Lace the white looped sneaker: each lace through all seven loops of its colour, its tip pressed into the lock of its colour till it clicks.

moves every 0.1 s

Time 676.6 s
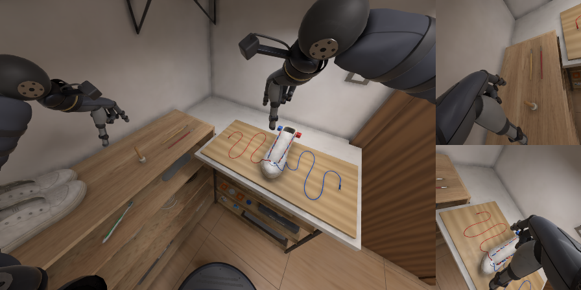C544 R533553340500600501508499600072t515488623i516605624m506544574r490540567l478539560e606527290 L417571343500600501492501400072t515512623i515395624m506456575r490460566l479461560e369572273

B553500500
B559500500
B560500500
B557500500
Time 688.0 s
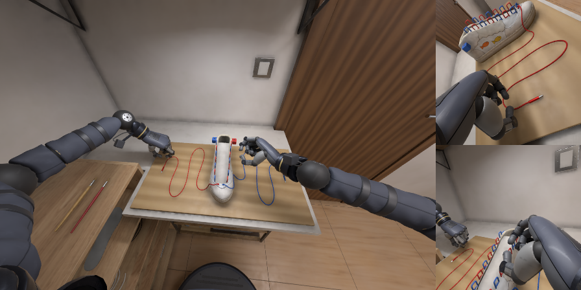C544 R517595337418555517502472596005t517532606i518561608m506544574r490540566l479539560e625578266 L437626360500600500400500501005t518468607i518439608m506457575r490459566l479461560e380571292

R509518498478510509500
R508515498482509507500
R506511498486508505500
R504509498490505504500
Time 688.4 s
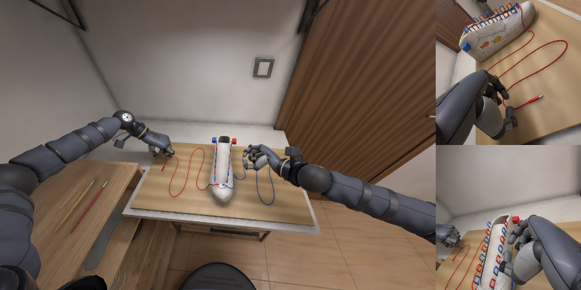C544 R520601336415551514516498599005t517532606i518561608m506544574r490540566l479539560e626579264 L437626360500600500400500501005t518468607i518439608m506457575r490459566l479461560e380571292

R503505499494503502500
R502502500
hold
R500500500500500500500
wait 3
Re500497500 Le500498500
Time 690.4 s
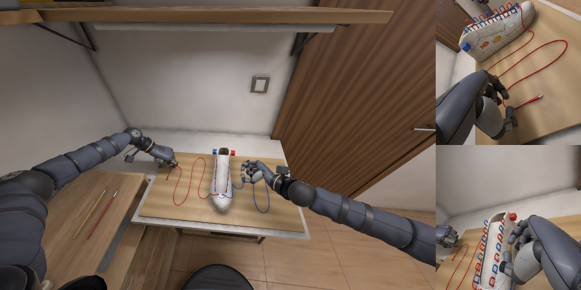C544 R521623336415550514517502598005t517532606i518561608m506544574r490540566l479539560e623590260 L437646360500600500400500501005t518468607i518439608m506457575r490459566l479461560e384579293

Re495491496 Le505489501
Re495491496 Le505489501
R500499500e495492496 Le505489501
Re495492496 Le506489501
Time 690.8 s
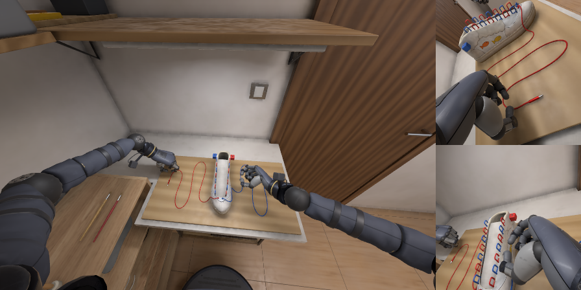C544 R521631336415550514517502599005t517532606i518561608m506544574r490540566l479539560e621595258 L437655360500600500400500501005t518468607i518439608m506457575r490459566l479461560e386583294

Re494491496 Le506489501
Re494492496 Le506490501
R500500500e496495497 L501499500e504492501
Re497496498 Le502495500
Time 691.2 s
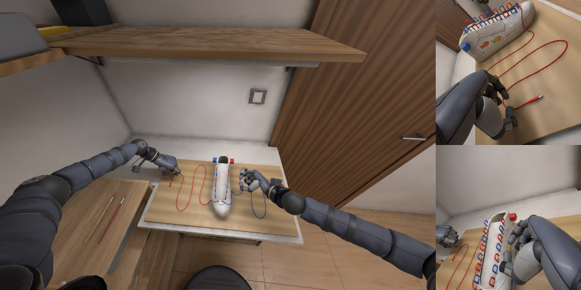C544 R521638336415550514517502598005t517532606i518561608m506544574r490540566l479539560e619598257 L437661360500600500400500501005t518468607i518439608m506457575r490459566l479461560e389585294

R500499500 L500499500
hold
hold
hold
L499501497
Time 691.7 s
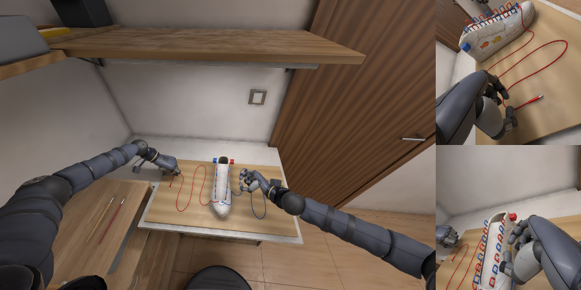C544 R521638336415550514517502598005t517532606i518561608m506544574r490540566l479539560e619598256 L437662360500600500400500501005t518468607i518439608m506457575r490459566l479461560e389586294

L499505493
L499510488
L499513484
L499514484500499500500
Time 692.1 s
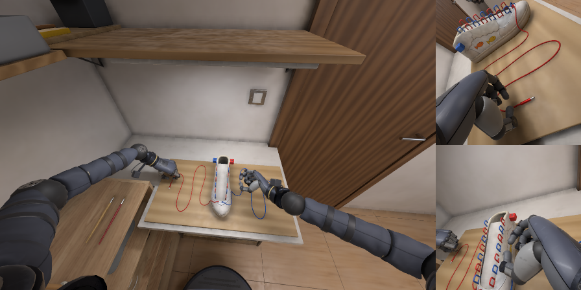C544 R521638336415550514517502598005t517532606i518561608m506544574r490540566l479539560e619598256 L436666355500600500400500501005t518468607i518439608m506457575r490459566l479461560e387587291

L499513488
L499511493
L500509497
L500506499
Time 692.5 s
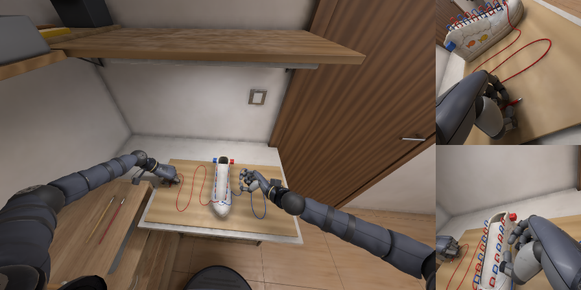C544 R521638336415550514517502598005t517532606i518561608m506544574r490540566l479539560e619598256 L436671351500600500400500500005t518468607i518439608m506457575r490459566l479461560e386589289

L500504500
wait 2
Lt500500499
Li500499500
Lt500495499i501504500
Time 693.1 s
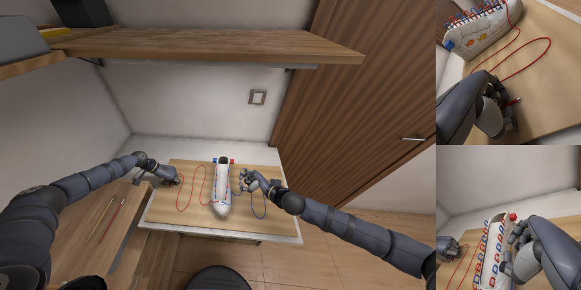C544 R521638336415550514517502598005t517532606i518561608m506544574r490540566l479539560e619598256 L436672352500600500400500500005t518468606i518439607m506457575r490459566l479461560e387589289

Lt500495500
hold
Li500505500
Lt500504500i500505500
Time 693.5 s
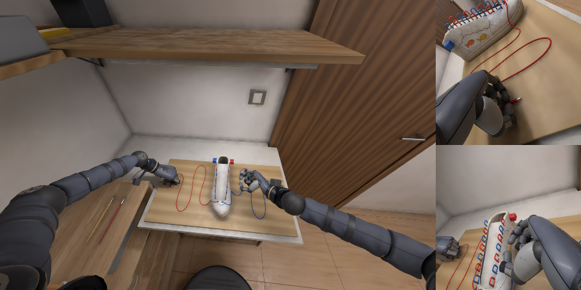C544 R520638336415550514517502598005t517532606i518561608m506544574r490540566l479539560e619598256 L436672352500600500400500500000t518464606i519442608m506457575r490459566l479461560e387589289

Li500505500
Li501505500
Lt500501500i500501500
Lt500496499i500502498m500500498r500500499l500500499
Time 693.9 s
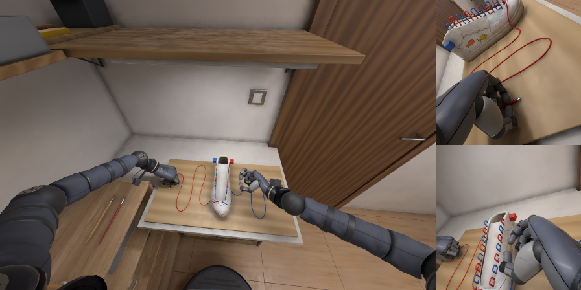C544 R520638336415550514517502598005t517532606i518561608m506544574r490540566l479539560e619598256 L436672352500600500400500500001t518468606i519446608m506457575r490459566l479461560e386589289

Lt501493498i501504497m500500497r500500497l500500497
Lm500500497l501500497
Lm500500497r500500497
L500501500i500504499m500500497r500500497l501499497
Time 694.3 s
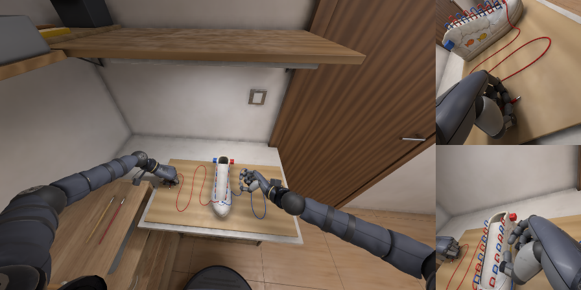C544 R521638336415550514517502598005t517532606i518561608m506544574r490540566l479539560e619598256 L436672352500600500400500500000t518464605i520447607m506457571r490460563l479461557e387589289

Lt500496498m500500497
Lm500500497r500500497
Li501504498m500500497r500500497l500500498
hold
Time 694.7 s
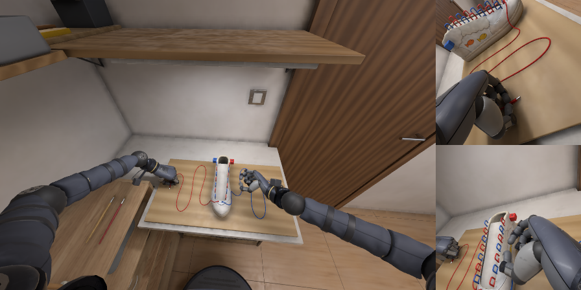C544 R521638336415550514517502598005t517532606i518561608m506544574r490540566l479539560e619598257 L436672352500600500400500500000t518464606i519448607m506457568r490460560l479460554e387589290

L500502500m500500497r500499497l500500498
hold
hold
L499500499m500499498r499499499l500499499
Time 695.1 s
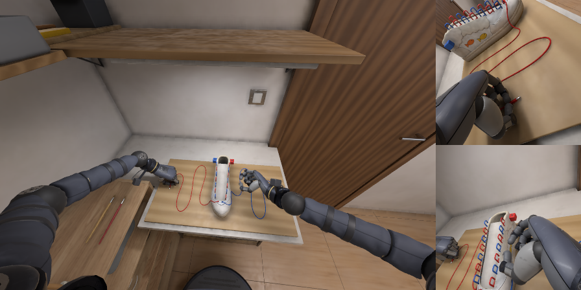C544 R521638336415550514517502598005t517532606i518561608m506544574r490540566l479539560e619598257 L436672352500600500400500500000t518464605i520448607m507457565r490459557l479460552e387589289

L500499499
L500496500
L500493500m500499499r500499499l500499499
L503490498500498500500
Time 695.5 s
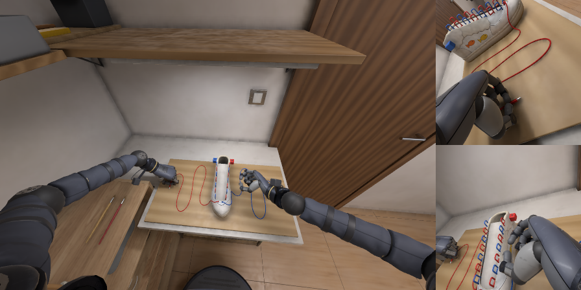C544 R521638336415550514517502598005t517532606i518561608m506544574r490540566l479539560e619598256 L436670351500600500400500500000t518464605i520448607m506456563r490458557l478459551e386589289

L507490495500495500500
L513490491500490499500
L517490486500486499500
L521490483500483499500
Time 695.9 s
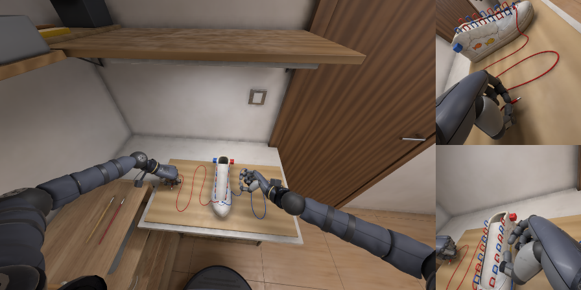C544 R521638336415550514517502598005t517532606i518561608m506544574r490540566l479539560e619598256 L441666348501600500401501486000t518464605i520448607m506455563r490457556l478458551e381586285

L523490482500482499500
R500501499 L523490482500481498500e489486492
R499504497 L523490482500481498500e491488493
R497507494 L523490482500482498500
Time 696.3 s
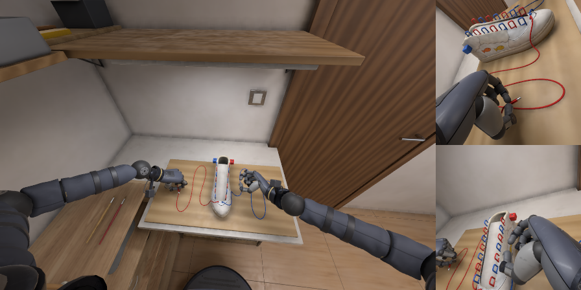C544 R520639335415550514517502598005t517532606i518561608m506544574r490540566l479539560e618599256 L451663340502600501408502460000t518464605i520448607m506455563r490457556l478458551e377581281

R496510491 L524491480501482498500t500495499i501505497
R496511489 L523492481503482498500e497512485
R496512488 L523493482506483497500e500524479
R496513488 L523494482507483498500
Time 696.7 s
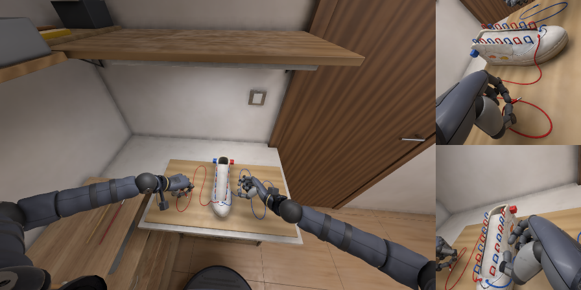C544 R519644331415550514517502598005t517532606i518561608m506544574r490540566l479539560e617603252 L461659332505600506421507439000t518463606i520447607m506455563r490457556l478458551e375586275

R496513489 L522494483508482498500
R496513489 L522494484509482498500
R496513491 L522495483509483499500
R496512493 L522494483509483499500
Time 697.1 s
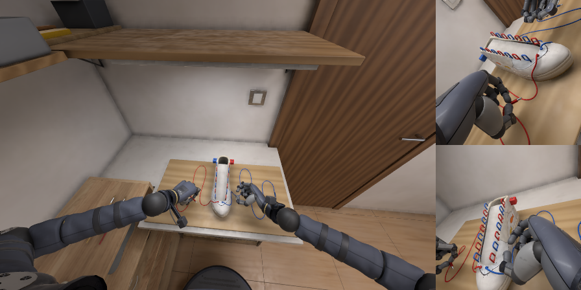C544 R517650327415550514517502598005t517532606i518561608m506544574r490540566l479539560e614608247 L471657325504598519439517422000t518463606i520447607m506455563r490457556l478458551e380601266

R496511496 L522495484509483499500
R497509498 L523496487508483498500
R497508499 L523497490508483498500
R498505500 L523498495508483498500e540534486
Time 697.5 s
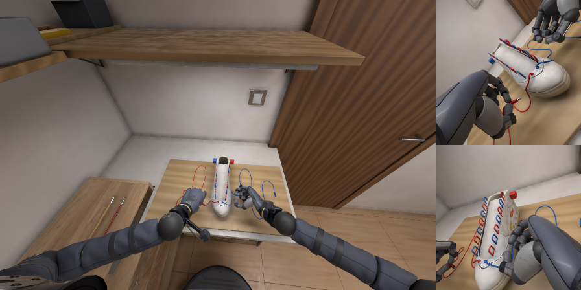C544 R515654325415550514517502598005t517532606i518561608m506544574r490540566l479539560e612611245 L480654320501595531461529412000t518463606i520447608m506455563r490457556l478458551e393617257

L523499498508483498500e542530489
L523500500507483498500
L522500500507483497500
L520499502506485497500
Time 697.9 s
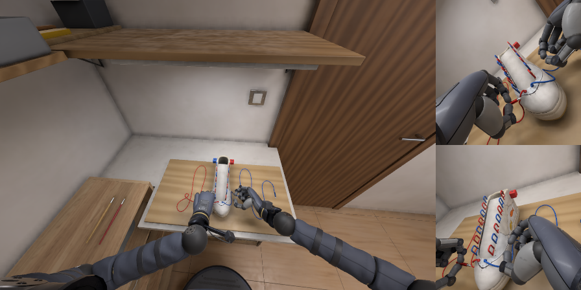C544 R515654325415550514517502598005t517532606i518561608m506544574r490540566l479539560e612611245 L489654320496591540486540409000t518463606i520447608m506455563r490457556l478458551e411628252

R500500500 L517499504505486498500
L514499507504489499500
L511499508503491499500
L508499508502494499500
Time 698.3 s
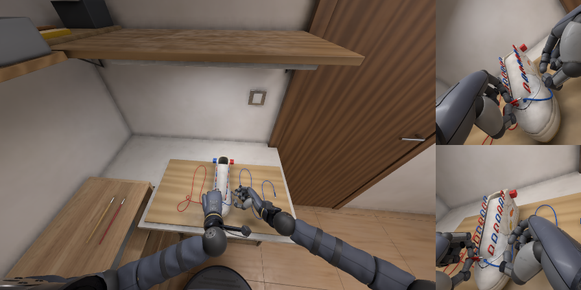C544 R515654326415550514517502598005t517532606i518561608m506544574r490540566l479539560e611611245 L495653323491589545503545411000t518463606i520447608m506455563r490457556l478458551e424633251

L507499506501497499500
L505499504
L503500502
L501500501
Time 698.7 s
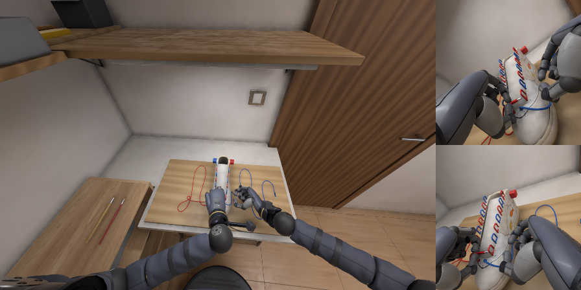C544 R515654326415550514517502598005t517532606i518561608m506544574r490540566l479539560e612611245 L498653325491589545505546411000t518463606i520447608m506455563r490457556l478458551e428633252

hold
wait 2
L501500500
L502499501500499500500
L505499502
